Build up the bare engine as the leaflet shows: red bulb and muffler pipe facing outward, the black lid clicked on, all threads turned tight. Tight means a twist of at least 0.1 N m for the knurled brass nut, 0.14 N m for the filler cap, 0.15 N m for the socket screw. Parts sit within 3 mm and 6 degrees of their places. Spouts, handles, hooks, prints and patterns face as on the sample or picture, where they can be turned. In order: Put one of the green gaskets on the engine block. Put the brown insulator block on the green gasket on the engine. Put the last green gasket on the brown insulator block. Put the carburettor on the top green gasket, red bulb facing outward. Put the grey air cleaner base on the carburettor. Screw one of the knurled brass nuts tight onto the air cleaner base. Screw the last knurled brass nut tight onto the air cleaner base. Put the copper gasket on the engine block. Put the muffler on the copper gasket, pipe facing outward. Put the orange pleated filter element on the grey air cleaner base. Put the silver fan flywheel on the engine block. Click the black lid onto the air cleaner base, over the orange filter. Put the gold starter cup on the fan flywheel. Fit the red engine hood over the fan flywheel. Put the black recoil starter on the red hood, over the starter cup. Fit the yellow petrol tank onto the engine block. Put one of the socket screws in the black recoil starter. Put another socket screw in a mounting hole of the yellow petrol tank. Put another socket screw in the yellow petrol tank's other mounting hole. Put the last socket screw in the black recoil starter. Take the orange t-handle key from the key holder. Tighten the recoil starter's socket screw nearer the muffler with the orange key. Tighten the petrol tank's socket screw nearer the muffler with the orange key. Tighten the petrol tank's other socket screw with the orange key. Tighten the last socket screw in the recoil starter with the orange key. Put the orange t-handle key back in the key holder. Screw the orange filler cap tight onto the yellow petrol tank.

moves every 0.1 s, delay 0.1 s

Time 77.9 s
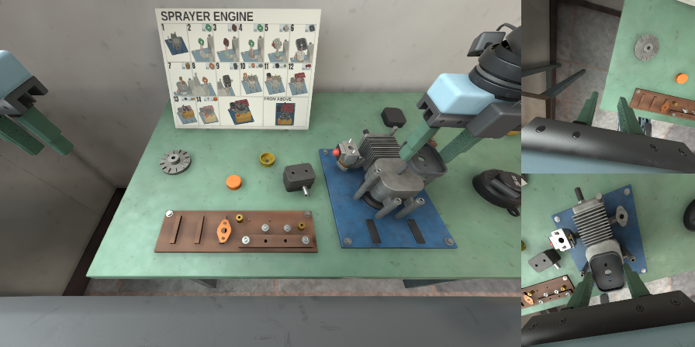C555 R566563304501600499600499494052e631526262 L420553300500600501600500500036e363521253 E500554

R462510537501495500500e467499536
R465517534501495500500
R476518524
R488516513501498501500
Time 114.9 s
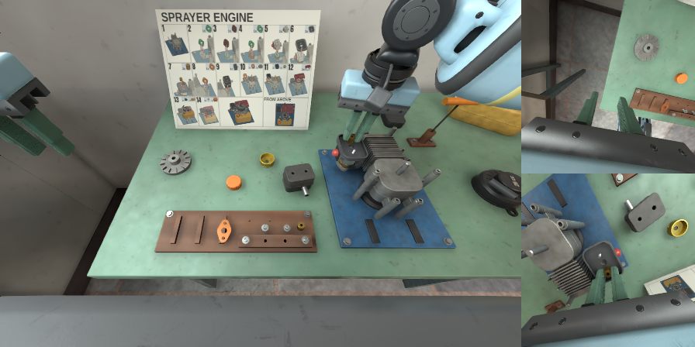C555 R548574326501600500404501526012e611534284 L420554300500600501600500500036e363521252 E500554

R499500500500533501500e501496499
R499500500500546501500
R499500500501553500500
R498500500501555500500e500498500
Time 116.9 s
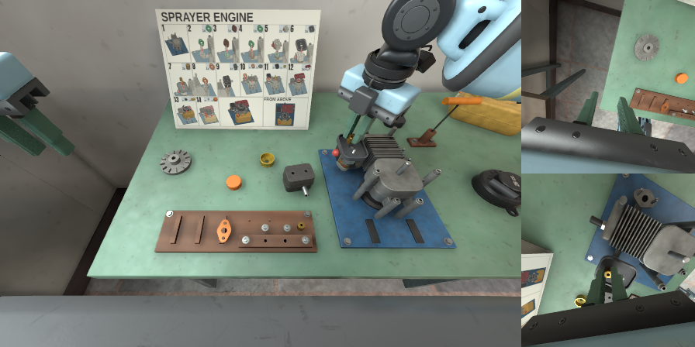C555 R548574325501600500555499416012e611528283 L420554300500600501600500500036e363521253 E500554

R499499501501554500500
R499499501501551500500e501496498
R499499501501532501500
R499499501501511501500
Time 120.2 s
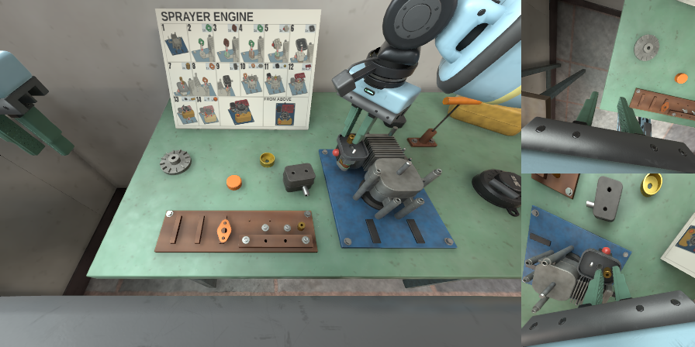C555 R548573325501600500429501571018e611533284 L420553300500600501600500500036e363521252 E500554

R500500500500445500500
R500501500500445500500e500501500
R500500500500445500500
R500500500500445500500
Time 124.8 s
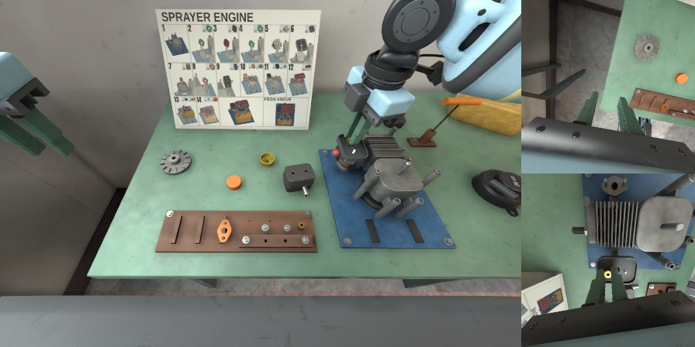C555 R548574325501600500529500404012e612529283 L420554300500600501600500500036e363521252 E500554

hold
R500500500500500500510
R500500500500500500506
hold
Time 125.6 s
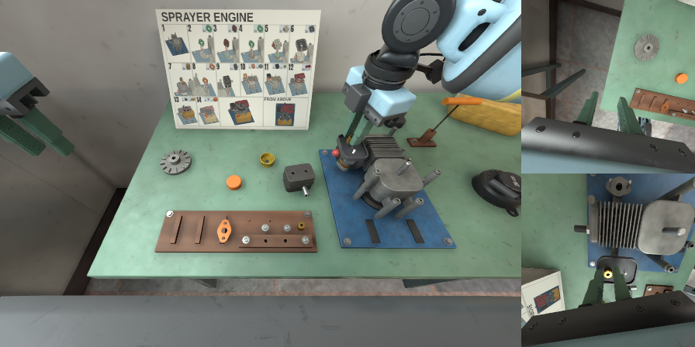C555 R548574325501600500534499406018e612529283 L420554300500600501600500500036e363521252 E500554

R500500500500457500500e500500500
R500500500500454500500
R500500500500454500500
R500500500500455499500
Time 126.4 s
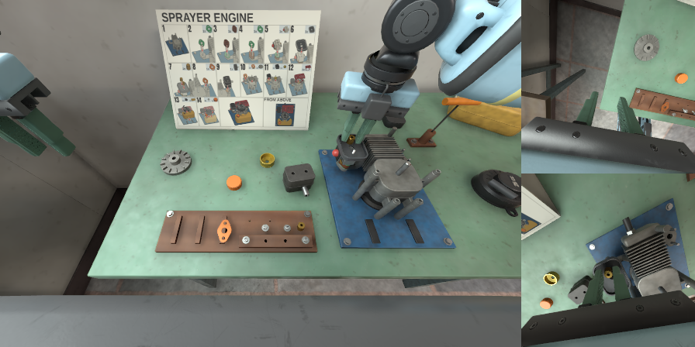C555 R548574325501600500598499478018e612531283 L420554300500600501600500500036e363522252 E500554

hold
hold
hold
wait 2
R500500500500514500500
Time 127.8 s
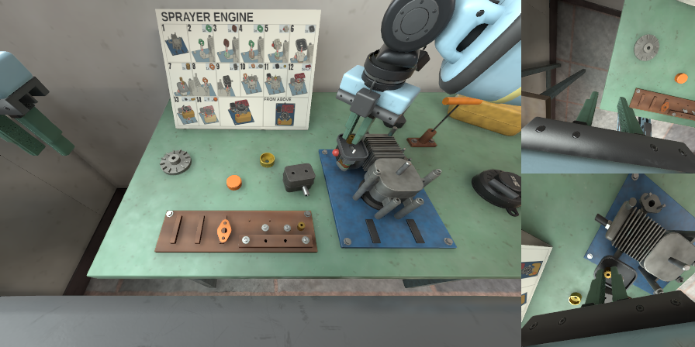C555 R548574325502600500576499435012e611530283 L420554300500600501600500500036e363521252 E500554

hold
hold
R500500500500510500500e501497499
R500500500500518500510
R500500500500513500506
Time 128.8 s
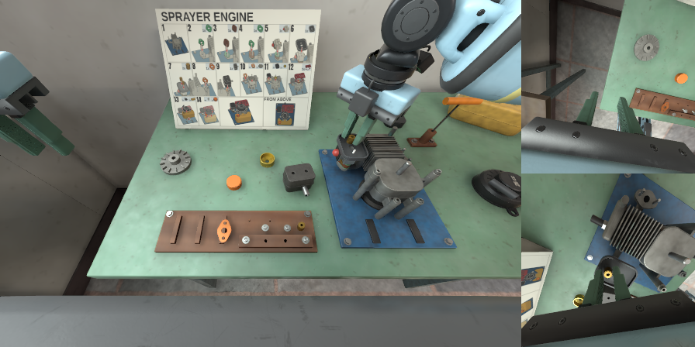C555 R548574325502600500565499424018e612530283 L420554300500600501600500500036e363521252 E500554

R497481496500489500500
R494483492501478500500
R492493489500468500500
R492499488500463500500e501499500
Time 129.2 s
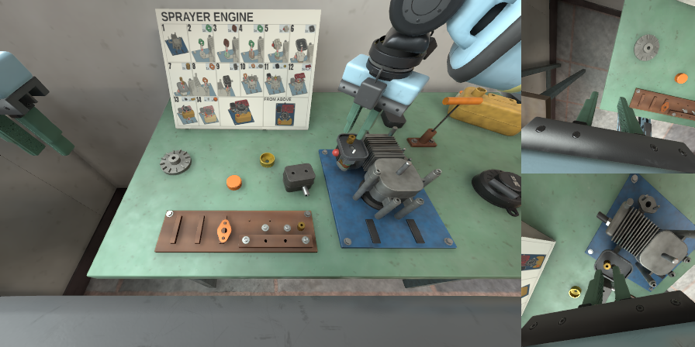C555 R547568323502600500578499437018e611528283 L420554300500600501600500500036e363521253 E500554

R491501488500462500503e500499500
R491502487500462500500e500501500
R491503487500462500500
R491503487500463500500
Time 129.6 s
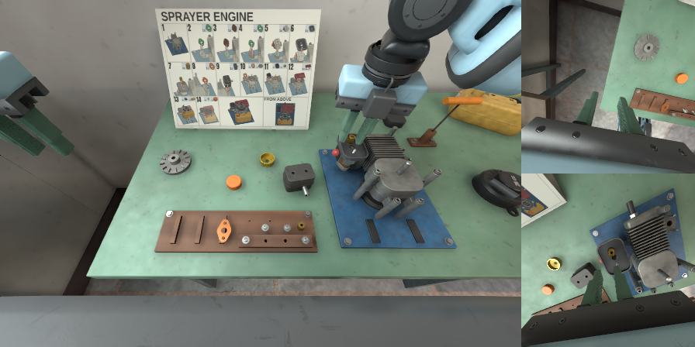C555 R543568318501600501599499489021e611528283 L420554300500600501600500500036e363521252 E500554

R491503487500463500500
R491503487500462500500
R491504487500462500500
R491505487500462500500e497501502
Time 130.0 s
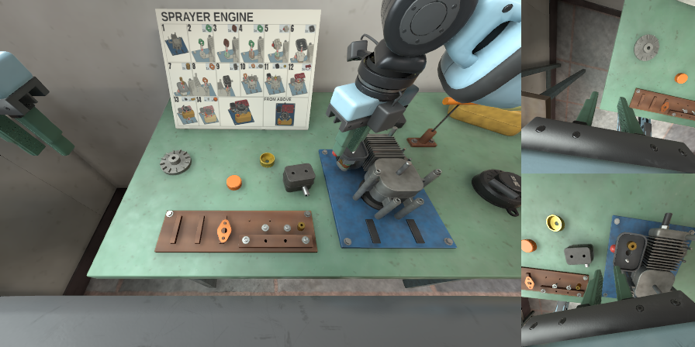C555 R539570312500600501590499544021e610530284 L420554300500600501600500500036e363521252 E500554

R490506488500463500500
R490507487500463500500
R491509487500462500500
R492509487500462500500
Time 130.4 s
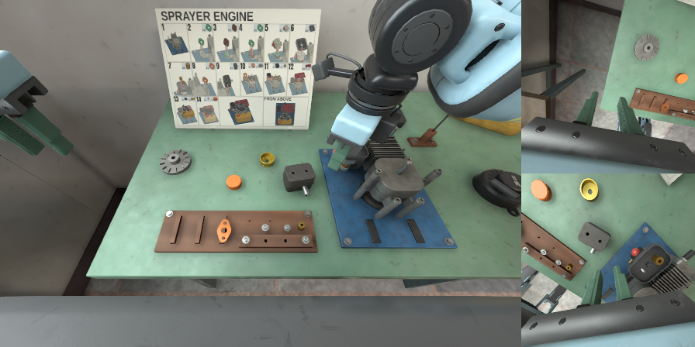C555 R535572306500600501551499586021e609532285 L420553300500600501600500500036e363521252 E500554

R491509487500462499500
R491509487500463499500e494504504
R491509487500463500500e495504503
R491509488500462500500e496505503
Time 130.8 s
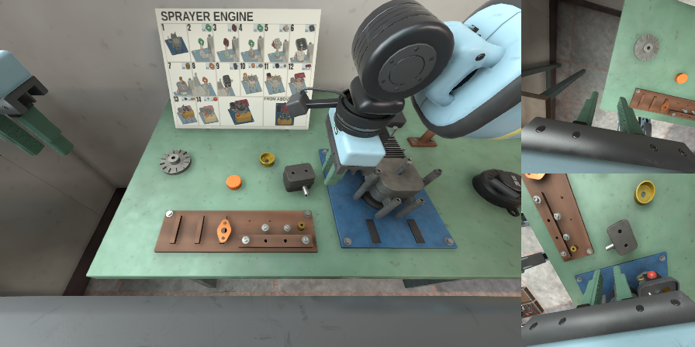C555 R531576301500600500496500600021e607535287 L420553300500600501600500500036e363521252 E500554

R491509488500462500500e493506504
R491509487500462500500e493506504
R491509487500462500500
R491509487500463500500
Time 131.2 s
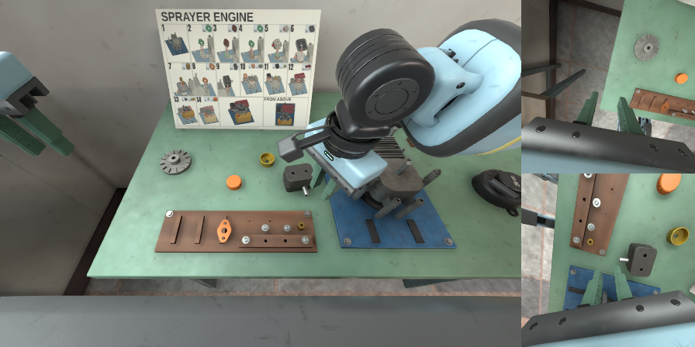C555 R527580295500600500442500582021e604537289 L420554300500600501600500500036e363521252 E500554

R491509487500463500500
R492509487501462499500
R492509487501462499500
R491509487500462500500e491503504
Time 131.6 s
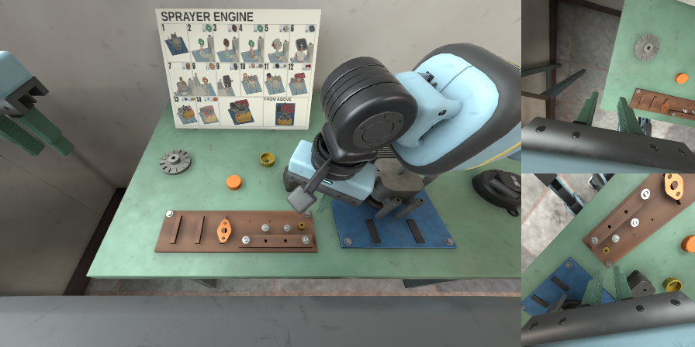C555 R524584289500600500407500537021e600541290 L420553300500600501600500500036e363521252 E500554

R491509488500464500500
R494506491500473500500
R496504494500484500500
R498502498500493500500
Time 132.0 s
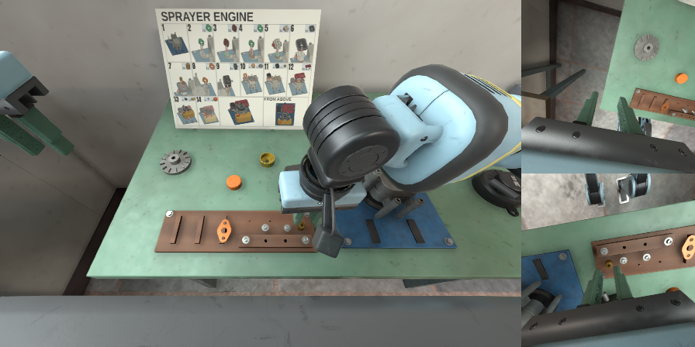C555 R520587284500600500401500487021e597543292 L420553300500600501600500500036e363521252 E500554

R499501500500498500500
hold
hold
R500509500500500500500
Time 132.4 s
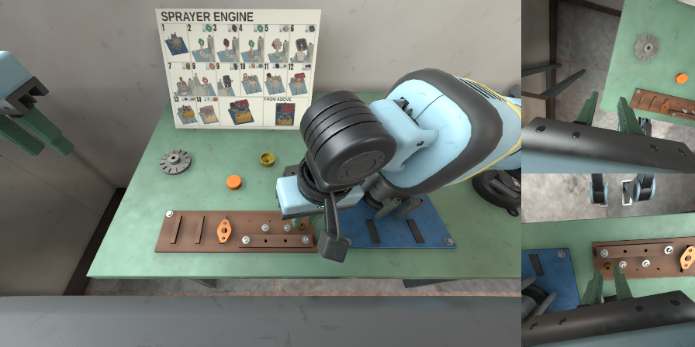C555 R520588284500600500402500481021e596543292 L420553300500600501600500500036e363521252 E500554

R500517500500499500500
R501516499
R501509500
R500504500
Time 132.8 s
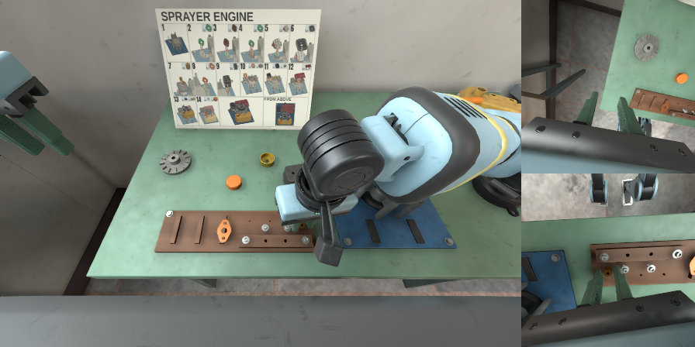C555 R520594283500600500402500480021e596546292 L420553300500600501600500500036e363521252 E500554

hold
hold
R500500500500500500479
hold
hold
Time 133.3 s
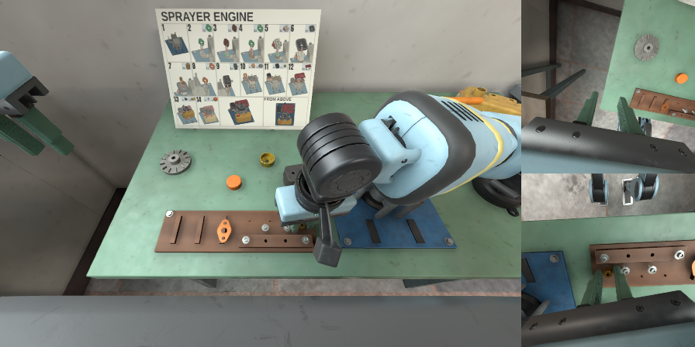C555 R520594284500600500402500480016e596547292 L420553300500600501600500500036e363521252 E500554

hold
hold
hold
R500489500
R502477502500499500500
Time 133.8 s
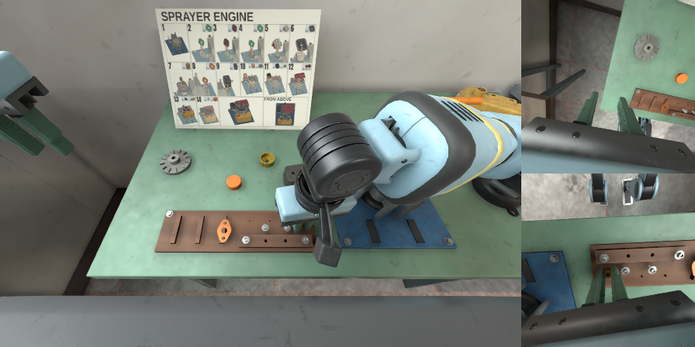C555 R520594283500600500402500480012e596547292 L420553300500600501600500500036e363521252 E500554

R511470513500496500500
R522468526499493500500
R529470533499491500500
R531474536500489500500e525485486
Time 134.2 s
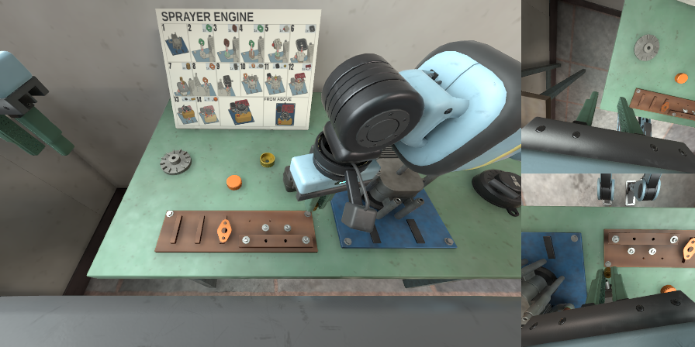C555 R526581291500600500404500473012e601540290 L420553300500600501600500500036e363521252 E500554

R531476536501489500500e521479486
R531477536500489500500e518479487
R532481538500489500500e514486489
R531487537501490500500
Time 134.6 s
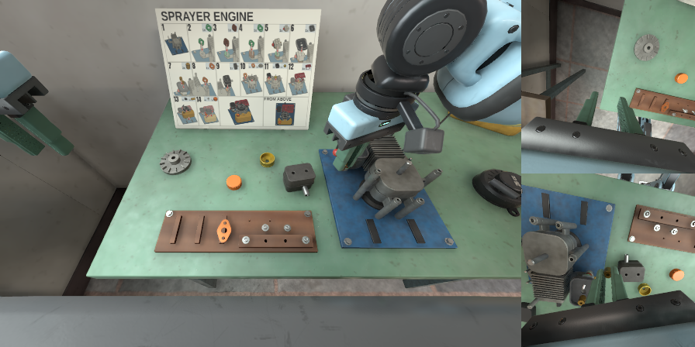C555 R540570307500600499410500457012e611532284 L420553300500600501600500500036e363521252 E500554

R523497527501492499500
R513506515500495499500
R505506506
hold
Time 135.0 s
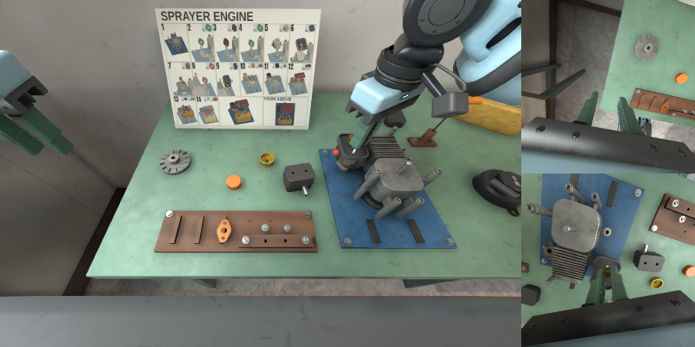C555 R548570317501600499414500448012e614532282 L420553300500600501600500500036e363521252 E500554

hold
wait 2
R500501500
R500503500
R500504501
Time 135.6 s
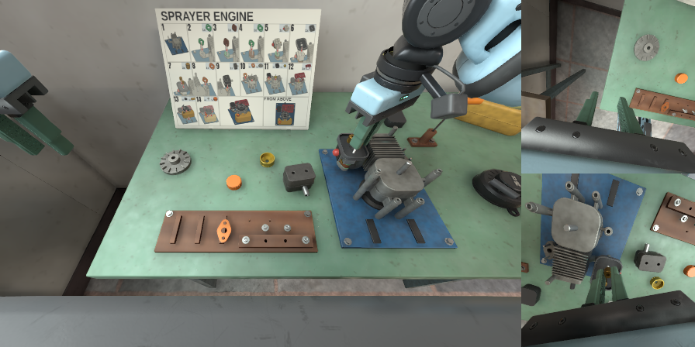C555 R548570317501600499414501448012e614532281 L420553300500600501600500500036e363521252 E500554

R499504501
R499504500
R500504500
R500500500
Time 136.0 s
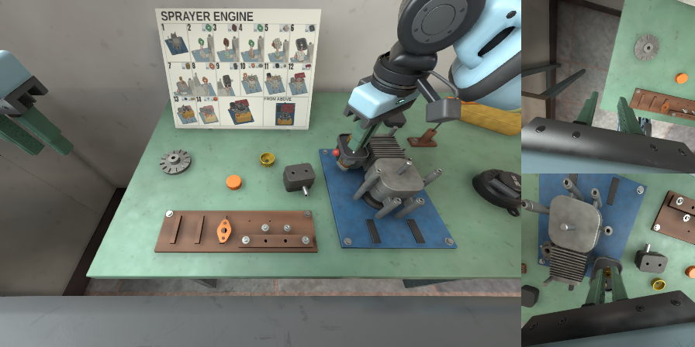C555 R548572318501600499414501448012e614533282 L420553300500600501600500500036e363521252 E500554

hold
hold
hold
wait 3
R501500500501500500500
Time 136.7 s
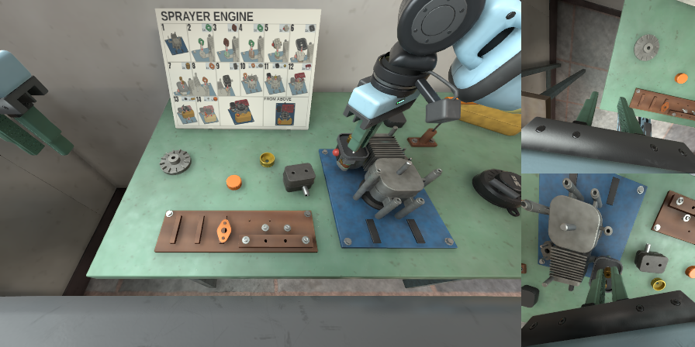C555 R548572318501600499414501448012e614533282 L420553300500600501600500500036e363521252 E500554

hold
R500501500
hold
R500501500
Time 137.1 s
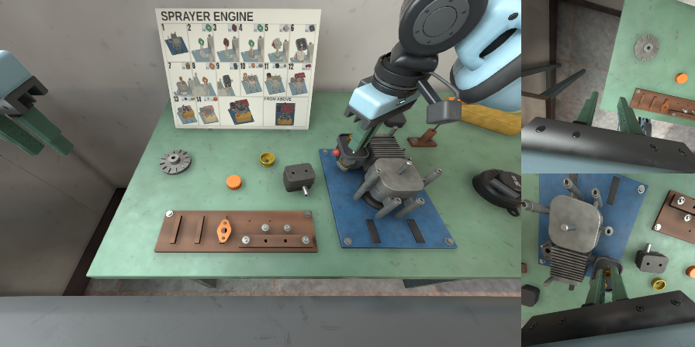C555 R548572318501600500414501448012e614533281 L420553300500600501600500500036e363521252 E500554

R500501500
hold
R499501500
hold
hold
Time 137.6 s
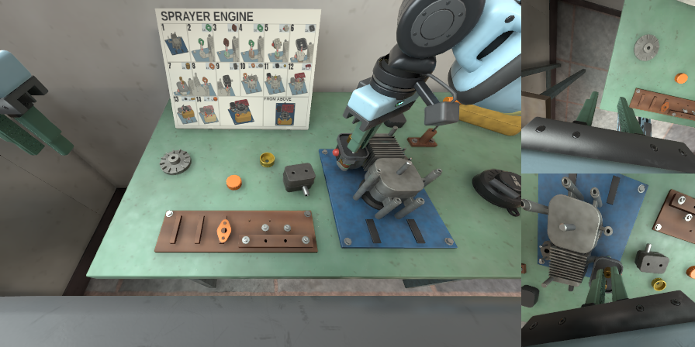C555 R548572318501600500414501448012e614534282 L420553300500600501600500500036e363521252 E500554

R500500500
hold
R501500500500499501500
R501501500
hold
R500501500
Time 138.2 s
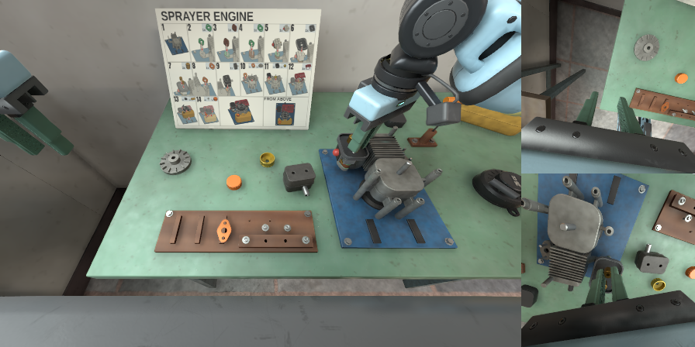C555 R548572318500600500415500448012e615534281 L420553300500600501600500500036e363521252 E500554

R499501500
R499501500
hold
hold
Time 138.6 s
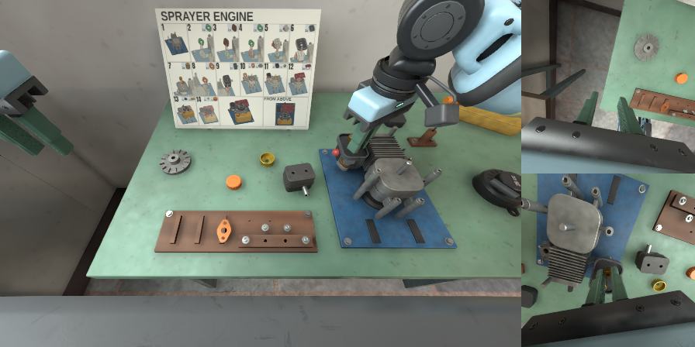C555 R548573318500600500415500448012e615534281 L420553300500600501600500500036e363521252 E500554

R499501500500501500500
hold
hold
R499501500499523500500
R499501500499546500500
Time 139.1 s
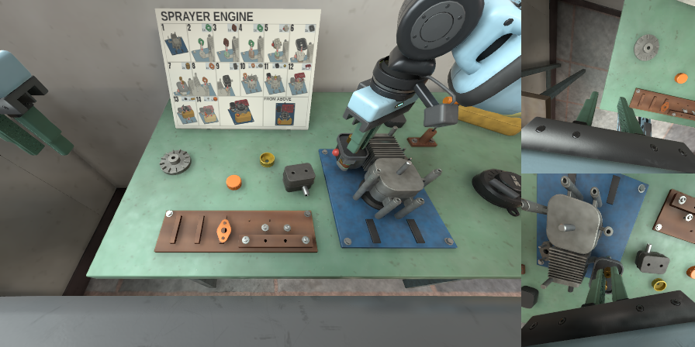C555 R548573318501600500414501448012e614534281 L420553300500600501600500500036e363521252 E500554

R499501500500554500500e500498500
R499501500500555500500
R499501500500556500500e501496499
R499501500500556500500
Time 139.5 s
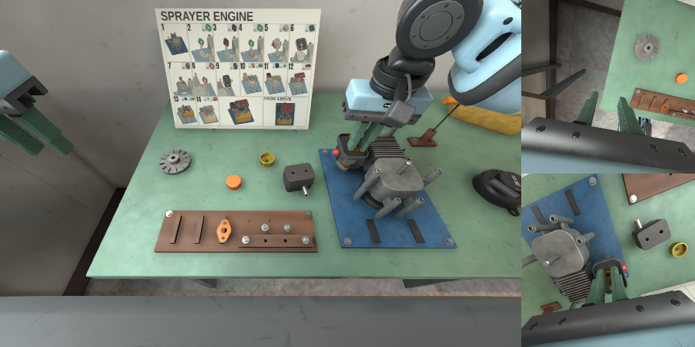C555 R548573318501600500402501520012e614533281 L420553300500600501600500500036e363521253 E500554

R499501500500555500500
R498501500500555500500e500498500
R498501500500556500500
R498501500500556501500e501497499
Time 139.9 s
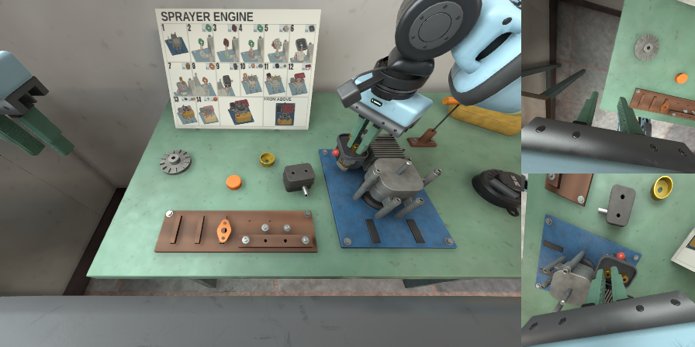C555 R548573318501600500448501586012e614532281 L420553300500600501600500500036e363521253 E500554

R498501501500555501500
R498501501500555500500
R498501501500556500500e501495499
R498501501500556501500
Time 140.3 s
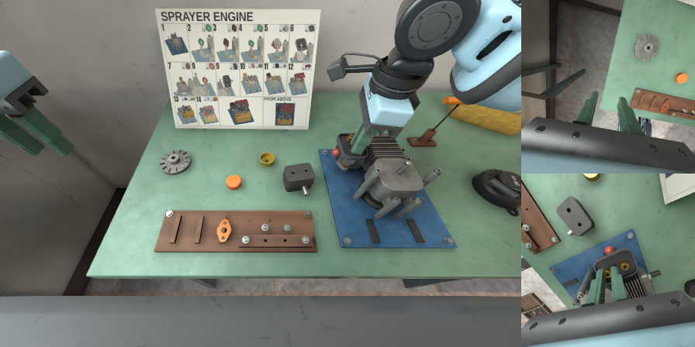C555 R548573318501600499529500596012e614531281 L420553300500600501600500500036e363521253 E500554

R498501501501556501500
R498501501501553500500
R498501501500540501500e501497499
R498501501500526501500
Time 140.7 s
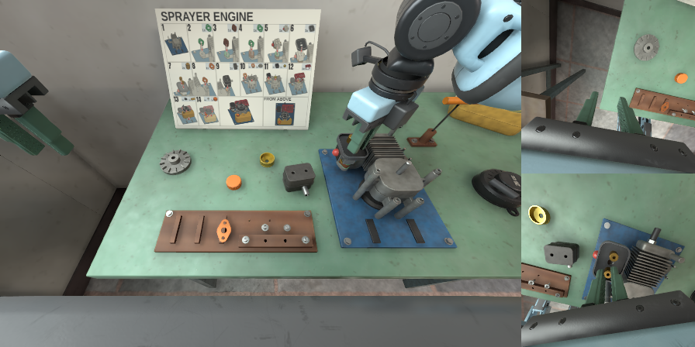C555 R548573318502600500590499545012e614530281 L420553300500600501600500500036e363521253 E500554

R498500501501520500500
R498500501501519500500
R498500501500518501500
R499500501500521501500
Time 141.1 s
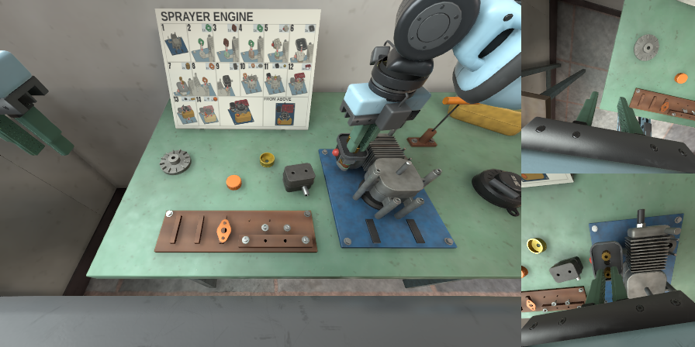C555 R548573317502600500599498512012e615529281 L420553300500600501600500500036e363521253 E500554

R499500501501534501500e500496500
R499500501501548500500
R498500501500554500500
R499500501500555501500e500497499
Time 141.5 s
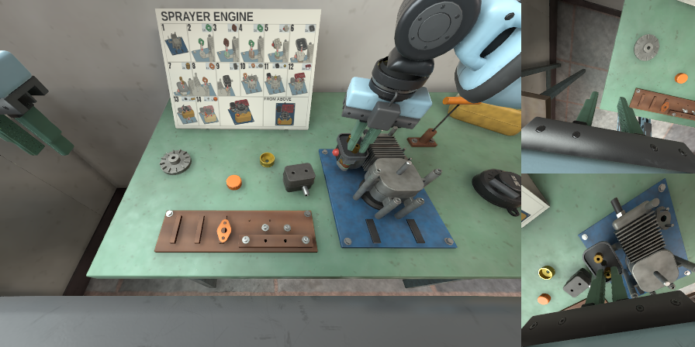C555 R548573317501600500593499463012e615528280 L420553300500600501600500500036e363521253 E500554

R499500501501555501500
R499500501501556500500e500495499
R499500501500556500500
R499500501500552501500
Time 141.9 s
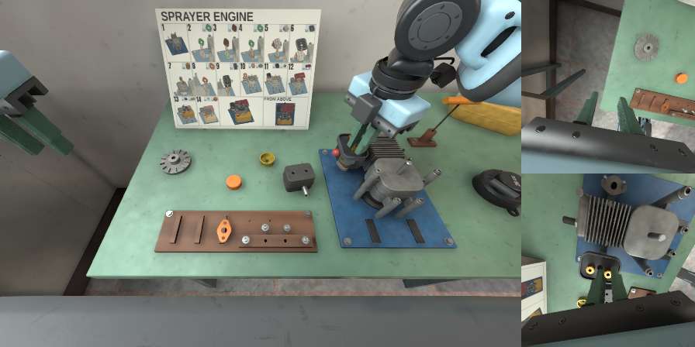C555 R548573318501600499535499407012e615526280 L420553300500600501600500500036e363521253 E500554

R499500501501532500500e500495499
R499500501501512500500
hold
hold
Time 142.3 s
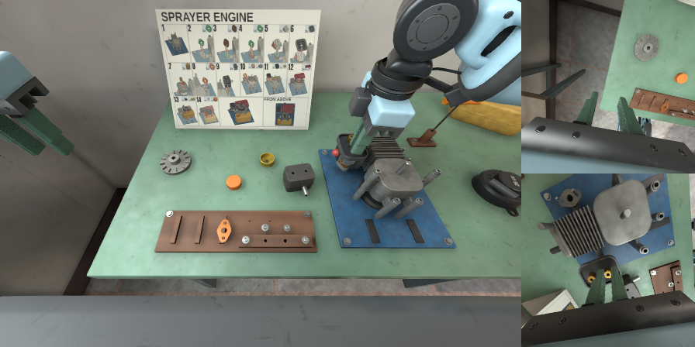C555 R548574318501600500487500401012e615525280 L420554300500600501600500500036e363521253 E500554

R500500500500500500500
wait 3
R500500500500500500510
R500500500500500500506
hold
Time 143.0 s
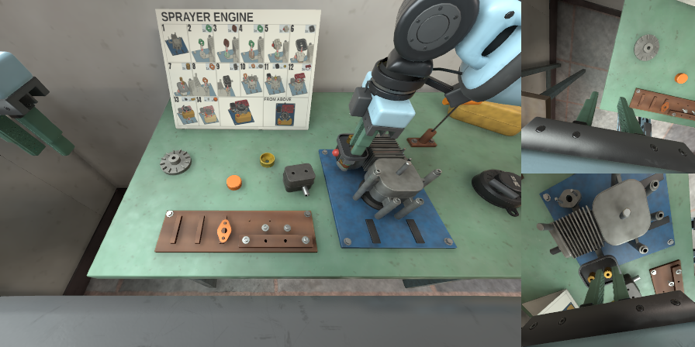C555 R548574318501600499486500401021e615525280 L420554300500600501600500500036e363521252 E500554

hold
R500500500500498500500
R499500501500481500500
R499500501500460500500
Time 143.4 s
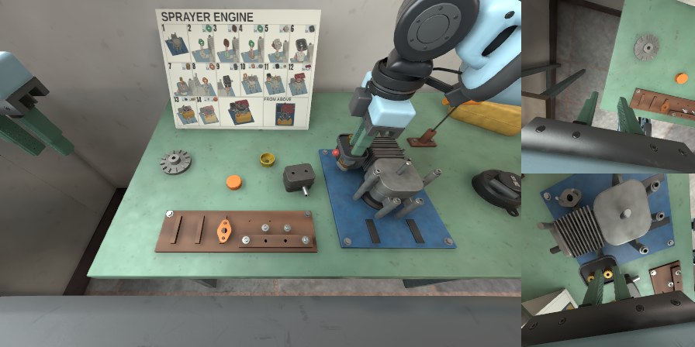C555 R548573318501600500491500400018e615525280 L420554300500600501600500500036e363521252 E500554

R499500500500449500500
R500500500500446500500e500501500
R500500500500445500500
R500500500500446500500
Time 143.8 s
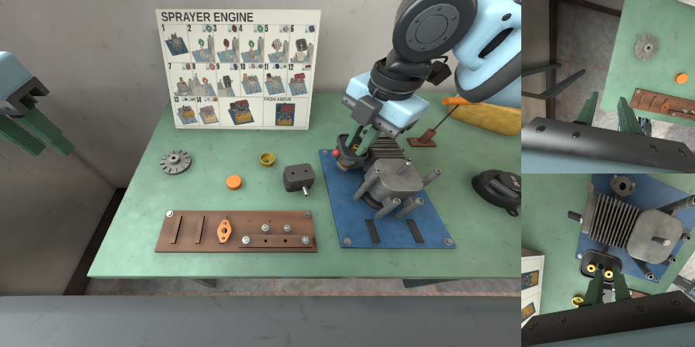C555 R548574318501600500562499422018e615527280 L420554300500600501600500500036e363521252 E500554

R500501500500446500500
R500500500500445500500e501501500
R500500500500445500500
R500500500500446500500
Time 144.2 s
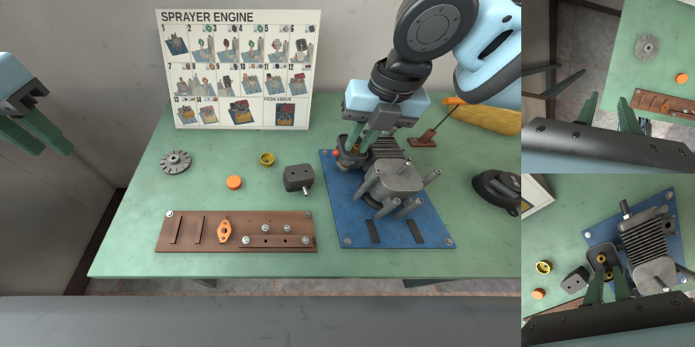C555 R548574318501600500598499482018e615528280 L420554300500600501600500500036e363521252 E500554

R500500500500446500500
R500500500500446500500e499502501
R500500500500445499500
R500500500500445499500
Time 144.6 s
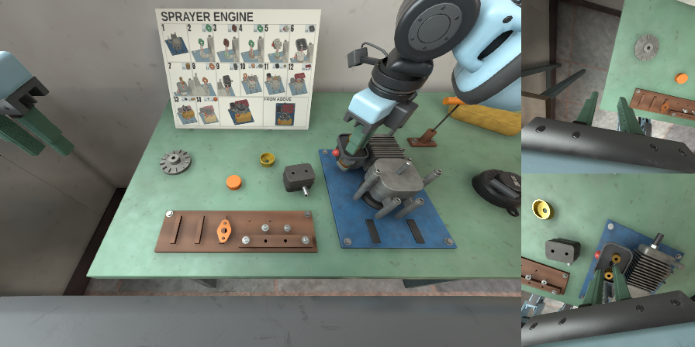C555 R548573318500600500580500560018e615530281 L420554300500600501600500500036e363521252 E500554

R500500500500446500500e500501500
R500500500500446500500
R500500500500445500500
R500501500500445500500
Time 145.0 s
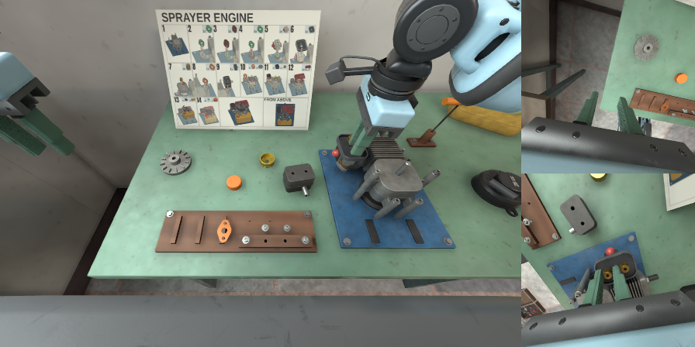C555 R548574318501600500500500600018e615531281 L420554301500600501600500500036e363521253 E500554

R500500500500446500500e500500500
R500500500500446500500
R500499500500445500500
R500501500500445500500
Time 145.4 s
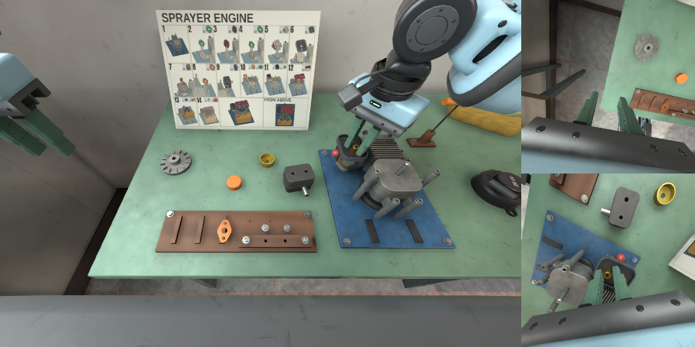C555 R548574318501600499427501568018e614533281 L420554301500600501600500500036e363522253 E500554

R500500500500446500500e499501501
R500500500500446500500
R500500500500445500500
R500500500500445500500e500501500
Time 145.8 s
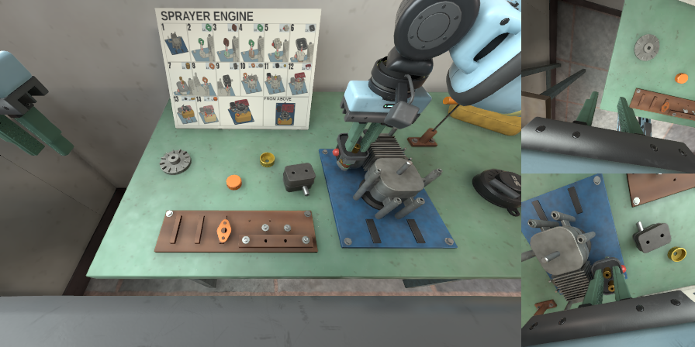C555 R548573318501600499400501493018e614533281 L420553300500600501600500500036e363521252 E500554

R500500500500446500500
R500500500500447500500
R500501500500464500500
R500500500500485500500
